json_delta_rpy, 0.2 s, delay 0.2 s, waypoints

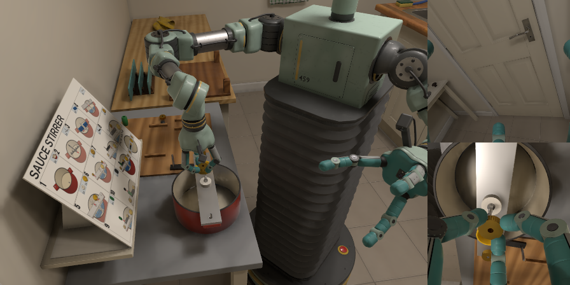R 486 -130 190, -5 -1 -100, 42 -91 -1, 20, tips 0 -23 146, 10 5 142, -18 10 146. L 518 287 394, 94 -34 -7, -33 -94 7, 142, tips 0 82 147, 71 -41 147, -71 -41 147. Base. Camera 926 350 788, -57 -54 -62, -67 74 -3

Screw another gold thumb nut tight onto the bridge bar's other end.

{"right": {"position": {"x": 45.8, "y": 68.6, "z": -10.0}, "rotation": {"roll": 1.1, "pitch": 0.1, "yaw": 20.1}, "grip": 0.03, "thumb": {"thumb_x": 0.0, "thumb_y": 13.2, "thumb_z": -5.0}, "index": {"index_x": -0.6, "index_y": -1.1, "index_z": -0.5}, "middle": {"middle_x": 12.0, "middle_y": -15.1, "middle_z": -8.1}}, "left": {"rotation": {"roll": 0.0, "pitch": -0.1, "yaw": 0.0}}, "base": {"forward": -0.2, "left": 0.0, "turn_left": 0.0}}
